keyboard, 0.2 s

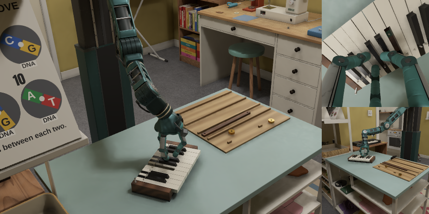R -17 777 1096, -3 99 -10, -100 -4 -6, 24, tips 0 -20 152, 18 10 152, -18 10 152. Base. Camera 836, -3 47 88, 100 6 0

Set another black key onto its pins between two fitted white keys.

> r7
